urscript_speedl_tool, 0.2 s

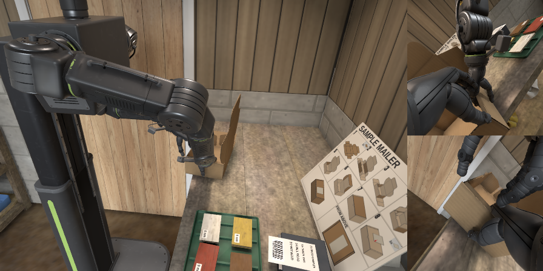R 11 603 784, 1 100 6, 16 -6 99, 4, tips 15 38 103, 19 56 107, 2 54 108, -12 53 104, -21 56 92. L -39 519 797, 25 96 -12, -87 27 41, 52, tips 13 -3 105, 17 -69 105, 3 -66 105, -10 -65 102, -23 -65 92. Base. Camera 1440, 1 48 88, 100 -2 0

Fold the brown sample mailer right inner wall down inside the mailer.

speedl(in_tool([0.000, 0.000, 0.000, 0.00, 0.00, 0.00]), a=5) # right
rq_move(255) # right
set_thumb([0.000, 0.000, 0.000]) # right
set_index([0.000, 0.000, 0.000]) # right
set_middle([0.000, 0.000, 0.000]) # right
set_ring([0.000, 0.000, 0.000]) # right
set_little([0.000, 0.000, 0.000]) # right
speedl(in_tool([-0.001, 0.009, 0.025, 0.00, 0.00, 0.00]), a=5) # left
rq_move(114) # left
set_thumb([0.000, -0.017, 0.000]) # left
set_index([0.000, 0.016, 0.000]) # left
set_middle([0.000, 0.015, 0.000]) # left
set_ring([0.000, 0.015, 0.000]) # left
set_little([0.000, 0.018, 0.000]) # left
set_base([0.000, 0.000, 0.00])
